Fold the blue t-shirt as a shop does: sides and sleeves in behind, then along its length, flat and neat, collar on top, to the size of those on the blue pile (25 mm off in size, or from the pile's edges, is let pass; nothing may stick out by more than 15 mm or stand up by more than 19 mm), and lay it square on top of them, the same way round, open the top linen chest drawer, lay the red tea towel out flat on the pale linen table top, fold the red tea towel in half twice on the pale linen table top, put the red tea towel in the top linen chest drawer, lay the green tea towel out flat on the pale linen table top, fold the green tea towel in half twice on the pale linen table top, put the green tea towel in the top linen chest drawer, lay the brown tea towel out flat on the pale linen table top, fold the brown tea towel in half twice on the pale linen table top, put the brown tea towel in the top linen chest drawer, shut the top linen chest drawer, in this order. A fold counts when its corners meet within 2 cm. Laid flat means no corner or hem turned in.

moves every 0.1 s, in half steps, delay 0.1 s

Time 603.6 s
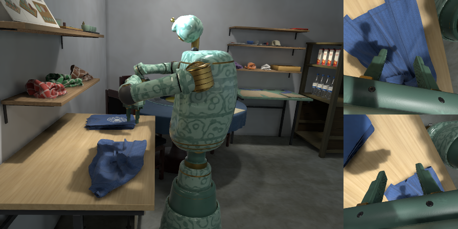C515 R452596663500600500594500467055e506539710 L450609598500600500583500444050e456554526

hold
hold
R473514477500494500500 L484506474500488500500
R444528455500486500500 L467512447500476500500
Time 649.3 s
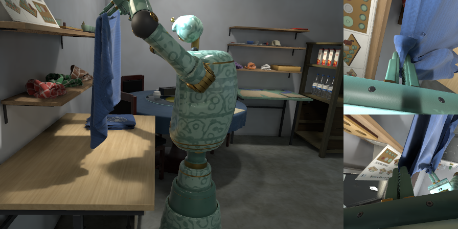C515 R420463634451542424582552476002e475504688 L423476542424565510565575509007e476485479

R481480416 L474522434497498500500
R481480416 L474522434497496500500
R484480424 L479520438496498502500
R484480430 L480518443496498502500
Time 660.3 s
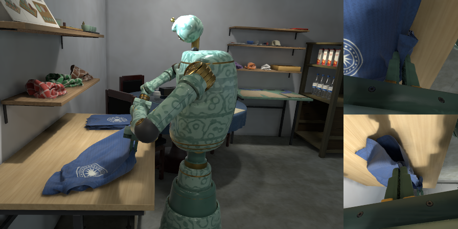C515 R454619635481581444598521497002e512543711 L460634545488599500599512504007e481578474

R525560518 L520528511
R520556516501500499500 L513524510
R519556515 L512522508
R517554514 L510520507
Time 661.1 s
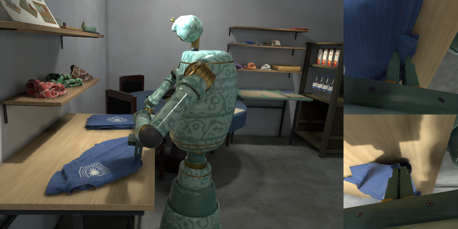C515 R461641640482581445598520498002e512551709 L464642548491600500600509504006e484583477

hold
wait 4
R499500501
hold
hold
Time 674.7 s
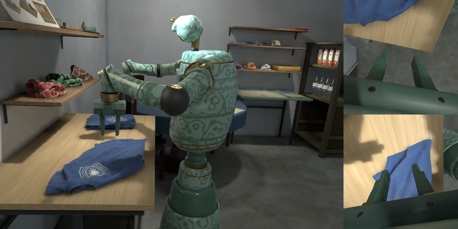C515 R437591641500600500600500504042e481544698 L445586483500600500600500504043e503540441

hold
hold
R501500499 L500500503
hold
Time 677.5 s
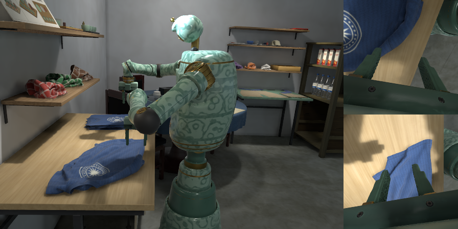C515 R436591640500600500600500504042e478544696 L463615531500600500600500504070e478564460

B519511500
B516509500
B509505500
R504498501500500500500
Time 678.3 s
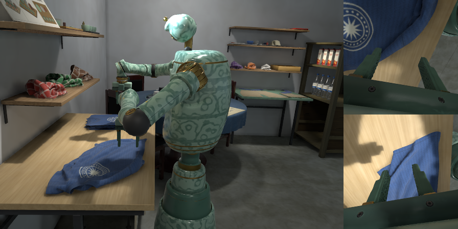C515 R428591635500600500600500504042e472544692 L456615526500600500600500504070e472564456

hold
R500500500 L497498497500500500497
R490510490 L473494477
R480522481500500500503 L445490453500500500497
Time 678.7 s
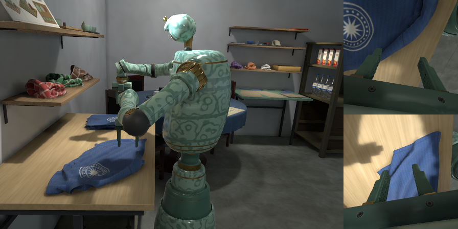C515 R428591635500600500600500504042e471545691 L455615525500600500600500504067e473563455

R474528475 L432488444
R473528477 L432490444500500500497
R473528477 L433492445
R474526478 L435494447501500501497
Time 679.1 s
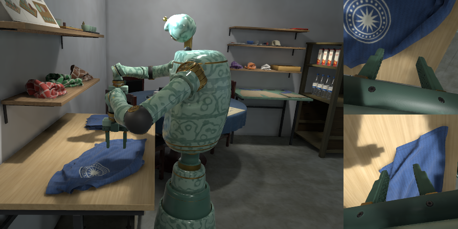C515 R422598630500600500600500504045e466549686 L441613514501600500600499504061e475559451

R473526477 L434494448
R473526477 L435496449499500501497
R473528477 L435498452
R473528479499500501503 L435498452
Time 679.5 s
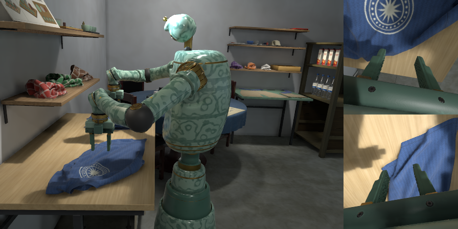C515 R416603625501600500600499504045e461553680 L426612503501600500600499503055e475558450

R474526478 L437500454
R473526477 L437502454
R473528477 L437506456
R474528478 L437512456500500503497
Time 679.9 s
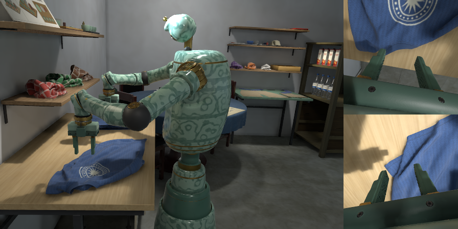C515 R410610620500600500600500504048e458557674 L413613492501600500600499503055e472558453

R474526478 L437516456
R474526478501500501503 L438516458
R473526477 L438518461
R474526478 L441518463
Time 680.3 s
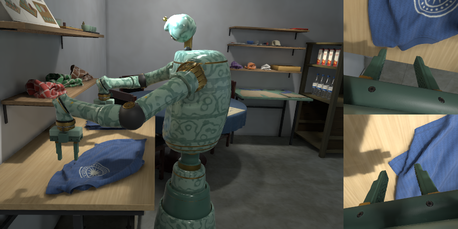C515 R405616616500600500600500504051e454560666 L399616483501600501600499503052e466559459

R485516486499500501500 L463512478
L487504493
R501498501
hold
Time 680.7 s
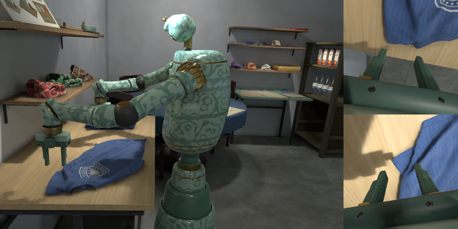C515 R402619613500600500600500504051e454562664 L393618479500600500600500503052e463559463

R500502500500500500495 L499504501500498500505
R500524492500490500500 L494526500500492500500
R502546486500482500495 L490546502500486500508
R504554482500478500500 L490554502500482500500
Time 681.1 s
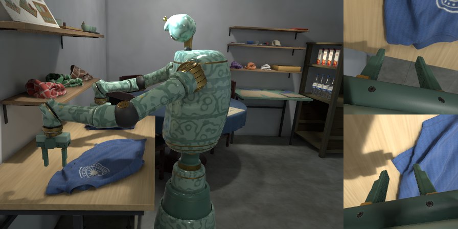C515 R402622612500600500600500509041e454565662 L392622479500600500600500507065e462561465

R501552484500476503496 L490552502500482500507
R502550486500476503500 L492550500499482501500
R503546489500476500495 L494546500499482501507
R503542491500476500500 L497542500499482501500
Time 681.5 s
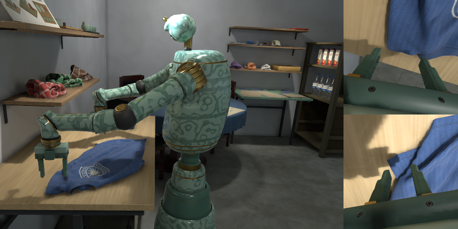C515 R402633609500600500597500525032e455570657 L390633479500600500598500520079e460564471

R501540496499478501500 L497540500500484500500
R501536499500486503500 L499536501500490500500
R500530500 L499530501
R500528500 L501528499
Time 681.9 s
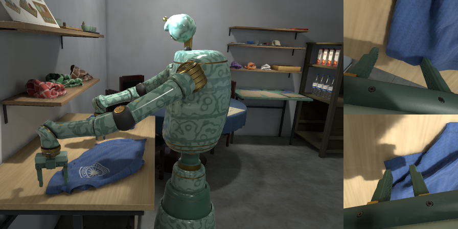C515 R402642608500600500592500538032e456573655 L389642479501600500596499530079e458567477

R500524500 L500524500
R503514500 L501514499
R503504500
hold
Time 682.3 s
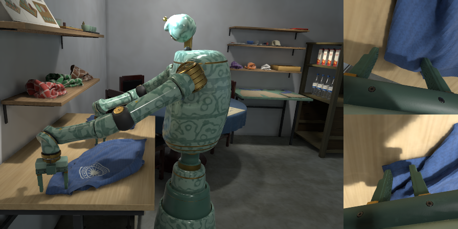C515 R403646608500600500593500538032e457575654 L389646479500600500596500530079e458567479

hold
hold
hold
R500498500
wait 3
R500500500 L501492496500510500500
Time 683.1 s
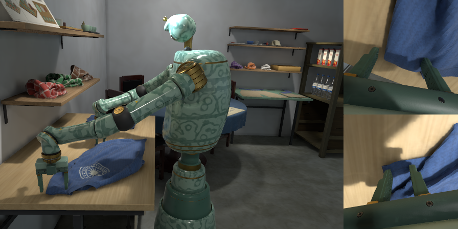C515 R402646608499600500593500538032e457575654 L390646479500600500596500530079e458567479

R500502500 L501488490500518500500
R500504500 L501498487501518501500
R500504500 L503512489500512503500
L503512494499506501500
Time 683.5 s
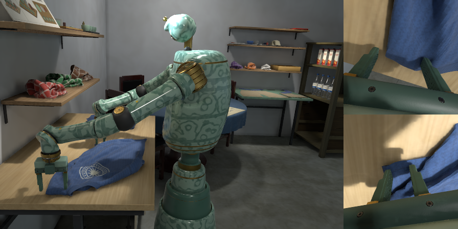C515 R402647608499600500593500538032e457575653 L390645477500600501598500519079e458567478

hold
R501500501
hold
hold
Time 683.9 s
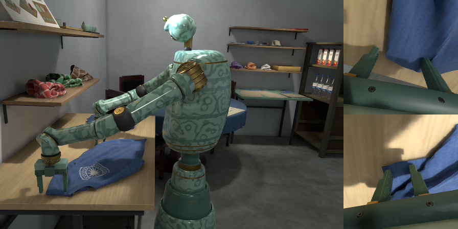C515 R402647608499600500593500538032e457575653 L390646477500600500598500518079e458568478

hold
R500504500 L500506500
R500508500 L500514500
R501510499 L500514500
R501508499 L500510500500500500500
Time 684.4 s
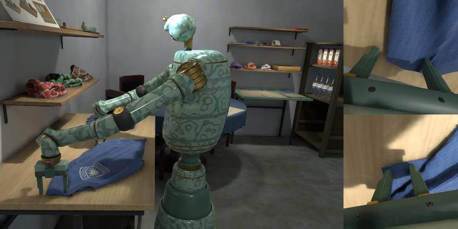C515 R402648608500600500593500538032e457576653 L390648477500600500598500518079e457568480

R500506500
R500504500 L501506499
hold
hold
R500504500500500500497 L500506500499500501493
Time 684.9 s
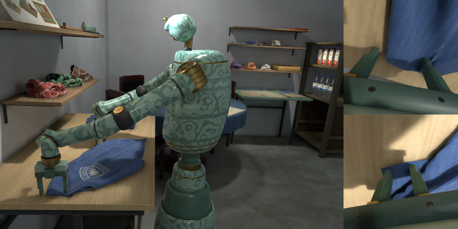C515 R402649608500600500593500538032e457576652 L390648477500600500598500518078e457568481

hold
R500504500500500500497
hold
R500504500500500500497 L499506499501500501492
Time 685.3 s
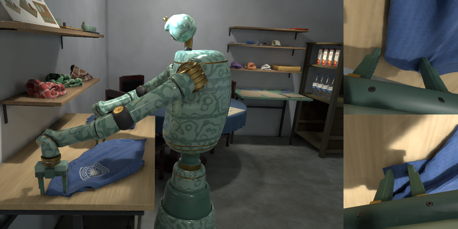C515 R402649608500600500593500538026e457576652 L390648477501600500598499518072e457568481

hold
R500504500500500500497 L499506499500500503491
hold
hold
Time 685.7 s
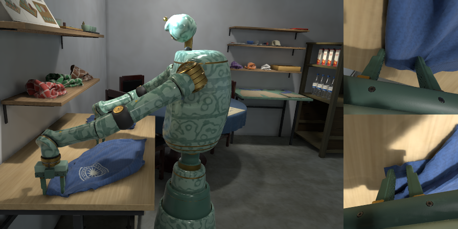C515 R402649608500600500592500538021e457576652 L390648477501600500598499518055e457568481

hold
R500504500500502500497 L499506499499500501492
hold
hold
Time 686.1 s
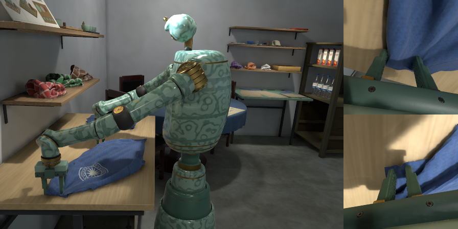C515 R402649608500600500593500537018e457576652 L390648477501600500598499518048e457568481

hold
R500504500500500500496 L499504499501500501492
hold
hold
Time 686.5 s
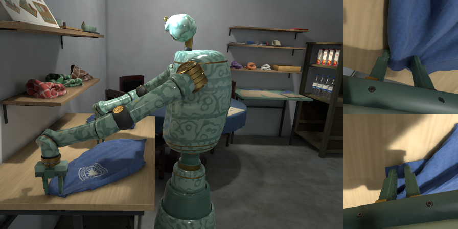C515 R402649608500600500593500537015e457576652 L390648477501600500598499518040e457568481

hold
R500504500500500500496 L500506500499500501491
hold
hold
hold
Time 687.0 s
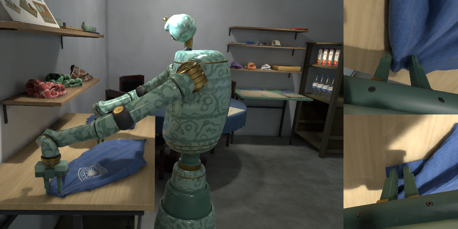C515 R402649608500600500593500537011e457576652 L390648477501600500598499518031e457568481

R499504499500500500497 L499504499501500501492
hold
hold
R501504499500500500497 L500504500499500501492
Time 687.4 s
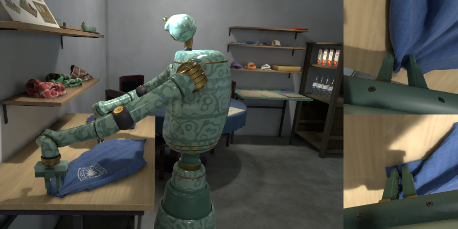C515 R402649608500600501593500537007e457576652 L390648477500600500598500518024e457568481

hold
R500504500500500500504
R500504500499500499495 L500504500500500500493
hold
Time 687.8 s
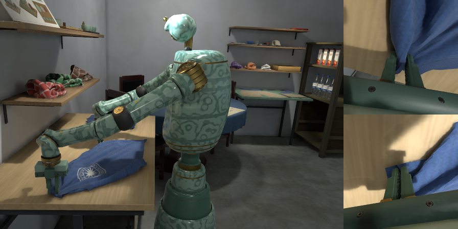C515 R402649608500600500593500537002e457576652 L390648477500600500598500518010e457568481

hold
L500504500501500501495
L500504500501500501495
hold
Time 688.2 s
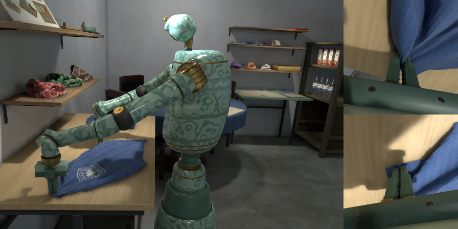C515 R402649608500600500593500537002e457576652 L390648477500600500598500518006e457568480

hold
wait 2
R500474503500504503500 L501478499500502503500
R500444508500508506500 L503450497500504506500
R502424513499510507500 L507430496499504507500
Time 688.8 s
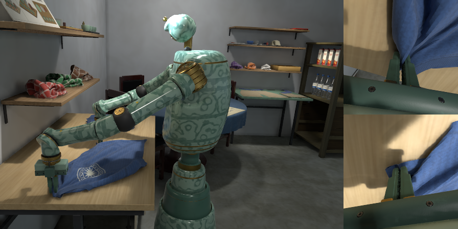C515 R402643609498600500594502535002e457574656 L390644477498600500599502516006e460568474

R503418514499512507500 L508424500499504507500
R502414516499512510500 L508424500500504511500
R499414518498510514500 L510422501499504516500
R498408520496510518500 L513418501499506518500
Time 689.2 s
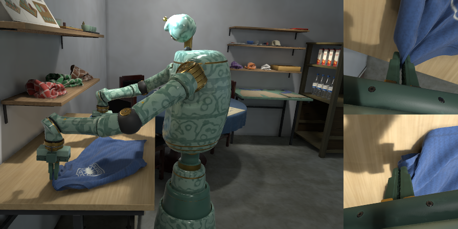C515 R402626612489599499596511527002e458567665 L391628477489599499599511513006e467565462

R502404521496512518500 L517416502499506518500
R502398524496512518500 L517412502499504518500
R501400525496510518500 L518412504499504518500
R499398527496510518500 L518410504498504520500
